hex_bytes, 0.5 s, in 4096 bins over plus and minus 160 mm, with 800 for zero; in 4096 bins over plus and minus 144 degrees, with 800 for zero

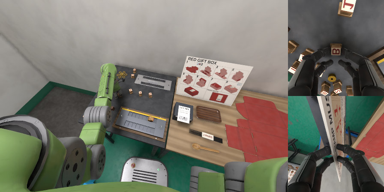R 657 438 -214, 34 93 -15, 0 16 99, 0, tips 18 -7 145, 18 7 146, -18 7 146, -18 -6 146. L -215 701 504, 0 100 0, 56 0 -83, 21, tips 18 18 147, 18 -19 148, -18 -15 146, -18 14 147. Base. Head 8 55. Camera 1555, 0 82 57, 100 0 0

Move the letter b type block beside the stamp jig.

800800800800800800FEE80080080080080080080080080080080080080D8276C9803801819F8880076F7BE8008D27A98008B87A98007467A8800800800800800
